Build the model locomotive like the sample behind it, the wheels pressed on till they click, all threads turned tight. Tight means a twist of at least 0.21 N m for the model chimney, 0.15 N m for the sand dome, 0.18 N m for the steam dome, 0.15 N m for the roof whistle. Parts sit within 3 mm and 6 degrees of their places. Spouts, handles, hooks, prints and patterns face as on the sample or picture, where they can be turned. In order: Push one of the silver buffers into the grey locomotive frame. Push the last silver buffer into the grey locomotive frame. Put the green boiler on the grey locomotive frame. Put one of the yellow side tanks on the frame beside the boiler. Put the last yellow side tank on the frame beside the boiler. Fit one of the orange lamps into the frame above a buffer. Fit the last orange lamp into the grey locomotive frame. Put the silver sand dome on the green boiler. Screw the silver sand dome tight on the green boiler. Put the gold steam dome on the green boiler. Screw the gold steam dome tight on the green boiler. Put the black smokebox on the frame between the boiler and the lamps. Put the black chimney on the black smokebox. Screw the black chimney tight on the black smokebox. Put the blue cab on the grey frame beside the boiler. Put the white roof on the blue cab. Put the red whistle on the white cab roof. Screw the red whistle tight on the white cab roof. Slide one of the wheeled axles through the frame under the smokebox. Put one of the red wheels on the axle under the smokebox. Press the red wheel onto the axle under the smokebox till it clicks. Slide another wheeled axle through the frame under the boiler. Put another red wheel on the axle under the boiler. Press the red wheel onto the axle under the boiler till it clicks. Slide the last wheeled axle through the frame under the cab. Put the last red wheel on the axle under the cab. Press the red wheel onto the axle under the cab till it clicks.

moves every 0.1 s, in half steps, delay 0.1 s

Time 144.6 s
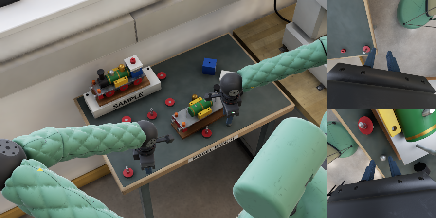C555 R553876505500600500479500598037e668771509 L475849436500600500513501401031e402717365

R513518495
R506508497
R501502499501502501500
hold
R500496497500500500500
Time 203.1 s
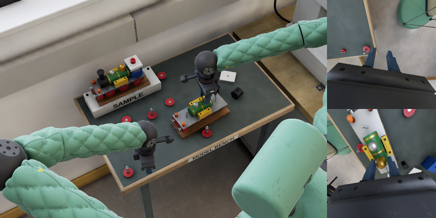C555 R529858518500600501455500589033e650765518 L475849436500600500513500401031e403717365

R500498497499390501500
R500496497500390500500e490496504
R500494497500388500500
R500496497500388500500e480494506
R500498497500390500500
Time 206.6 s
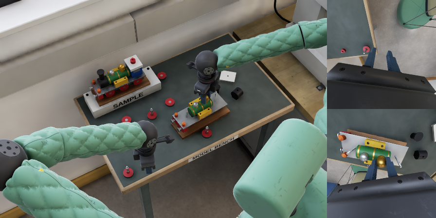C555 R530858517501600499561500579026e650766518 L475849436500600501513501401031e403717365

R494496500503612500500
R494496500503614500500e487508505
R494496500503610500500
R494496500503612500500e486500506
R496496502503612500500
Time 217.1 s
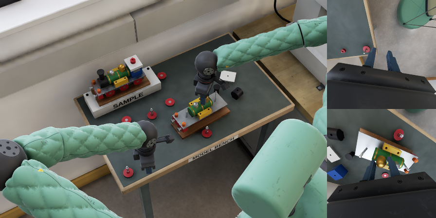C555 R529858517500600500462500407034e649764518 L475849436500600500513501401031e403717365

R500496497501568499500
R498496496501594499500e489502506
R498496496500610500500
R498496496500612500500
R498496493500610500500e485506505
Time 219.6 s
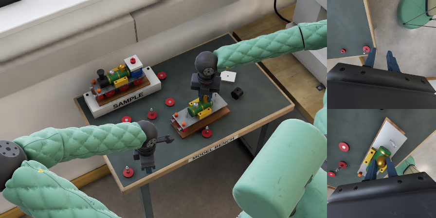C555 R529859517501600499596499471026e650769518 L475849436500600501513501401031e403717365

R497496500503600500510e487504505
R497496500503554500508
R499496499500494500500
R500496497500440500500
R500496497500406500500e486494506
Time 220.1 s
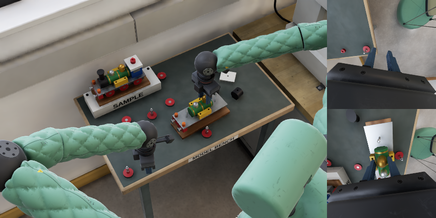C555 R529859518500600500565499424034e650769518 L475849436500600500513501401031e403717365

R500496497500392500500
R500496497500390500500
R501496496500390500500
R500496497500388500500e489496506
R500498497500390500500
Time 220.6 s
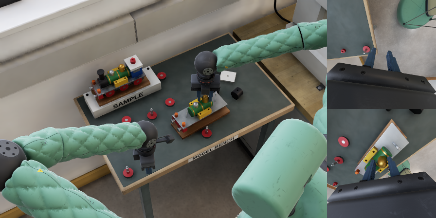C555 R529858518501600500600499505034e650768518 L475849436500600500513501401031e403717365

R500496497499388501500
R500496497499388501500e489498506
R500496497500390500500
R500496497501388501500e486494506 Le500508506
R501498496500390500500
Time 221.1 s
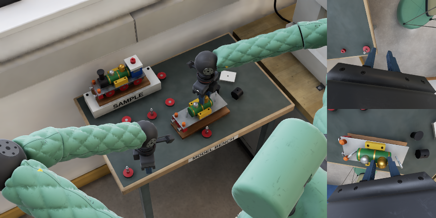C555 R529858518501600500550500586034e650767518 L475849436500600501513501401031e403717365

R500496497500388500500
R498496496500390500500e487498505
R500496497500390500500
R500496497500388500500e487496505
R501496496499388499500
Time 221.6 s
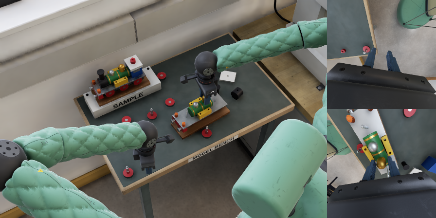C555 R529859518500600500455500589034e649766518 L475849436500600500513501401031e403717365

R500496497500388500500e487498505
R500496497500390500500
R500498497500390500500e487496505
R501498496499390499500
R500496497500390500500e487498505
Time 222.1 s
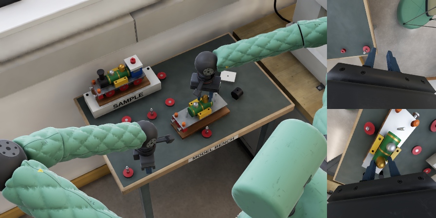C555 R529859518500600500401500511034e649765518 L475849436500600501513501401031e403717365

R500494497500388500500
R500498497500390500500e483492506
R500498497500390500500
R500496497500396500500
R501498496500432500500
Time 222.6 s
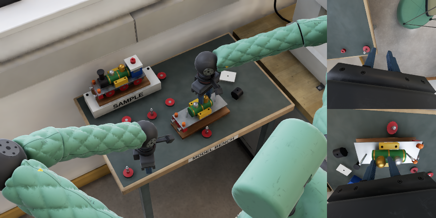C555 R529858518500600500436500423034e649763518 L475848436500600501513501401031e403717365

R500496497500472500500
hold
hold
R500496497500516500482
R500496497500536500500
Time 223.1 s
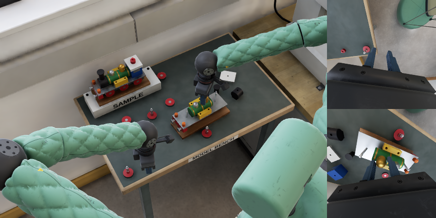C555 R529859518500600500462500407034e649763518 L475849436500600500513501401031e403717365

R500496497500568500500e485500505
R498496496500594500500
R498496496500610500500
R500496494500610500500e485506505
R498496493500610500500
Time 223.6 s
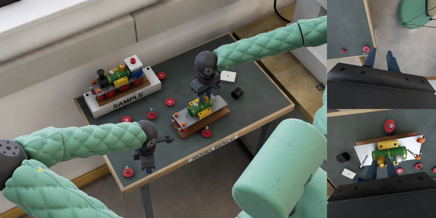C555 R529859518500600500414500448025e649764518 L475849436500600500513501401031e403717365

R497496494501612499500
R497496494501612499500e487508505
R496496493500612500500
R496496493500610500500e490506504
R494496494500610500500e483502506
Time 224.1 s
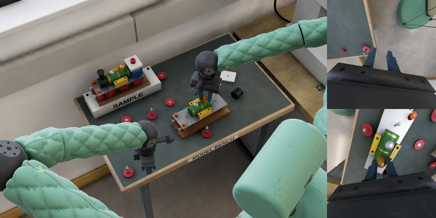C555 R529859518500600500410500544025e650765518 L475849436500600500513500401031e403717364

R494496494500612500500e483504506
R494496494500612500500e485508505
R493496496501612501500e487508505
R493496496501610501500e487510505
R493496496501612501500e492508503
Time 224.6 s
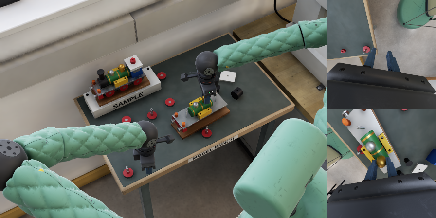C555 R530859518501600500486500599025e650766518 L475849436500600500513500401031e403717365

R491496497501612501500e490508504
R493496499501614501500e490508504
R493496499501612501500
R493496499504610501500
R494498500503612500500e486504506
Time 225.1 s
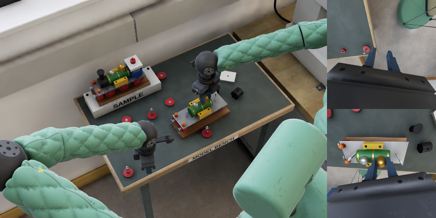C555 R530859517501600499576500565025e650767518 L475849436500600501513501401031e403717365

R494496500503612500500
R494496500503612500500
R494496500503612500500e487508505
R496498502503610500500
R497498500503610500500
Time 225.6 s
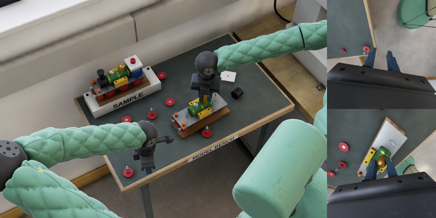C555 R529859517500600499596499472025e650768518 L475849436500600500513501401031e403717365

R497496500501602499510e490504504
R497496500501552499508
R499496499501492499500
R500498497500440500500
R501496496501406501500e490496504
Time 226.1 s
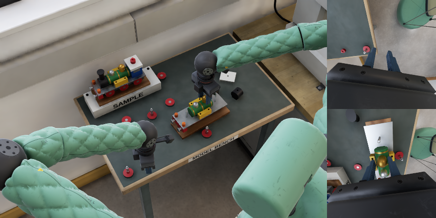C555 R529859518501600500565499424033e650769518 L475849436500600500513500401031e403717365

R501496496501390501500
R500494497500388500500
R500496497500390500500e486498506
R500498497500390500500
R500496497500390500500
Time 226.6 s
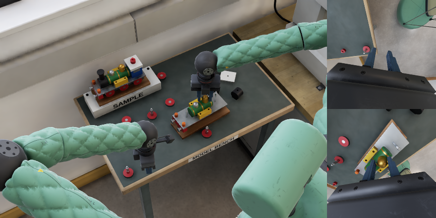C555 R529859518500600500600500505033e650768518 L475849436500600501513501401031e403717365

R500496497500388500500e487500507
R500496497500388500500
R500496497500390500500e487496507
R500498497500390500500
R500496497500388500500e486494506 Le500508506
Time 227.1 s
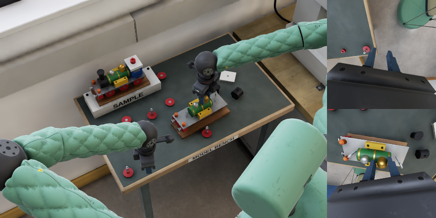C555 R529859518501600500550500586033e650767518 L475849436500600500513501401031e403717365

R501498496500388500500
R500496497500390500500
R500496497500390500500e485498505
R500496497500390500500
R500496497500388500500
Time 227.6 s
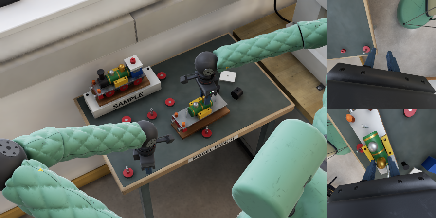C555 R529859518500600500455500589033e650766518 L475849436500600500513501401031e403717365

R501498496499388499500e486496506 Le499512507
R500496497499388499500
R500494497500390500500
R500498497500390500500e487498505
R500498497500390500500
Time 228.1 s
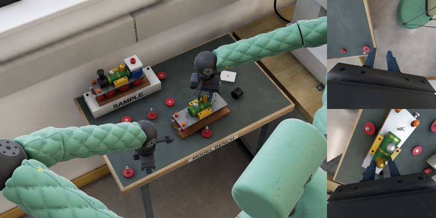C555 R529859518501600500401501511033e649765518 L475849436500600501513501401031e403717365

R500496497500388500500
R500496497500388500500e487498505
R500496497500388500500
R500496497500398500500e487494505
R501496496500434500500
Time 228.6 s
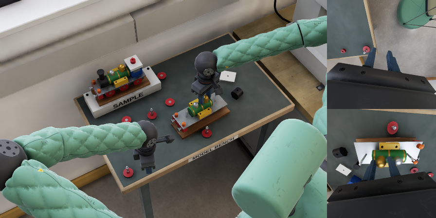C555 R529859518500600500437500423033e649764518 L475849436500600501513501401031e403717365

R500496497500472500500
hold
hold
R500496497500518500482
R500496497500538500500
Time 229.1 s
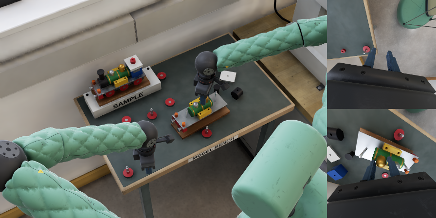C555 R529859518500600500463500407033e649763518 L475849436500600501513501401031e403717364

R500498497500568500500
R500498497501594499500e486502506
R500498494500610500500
R500498494500610500500
R498498493500584500500
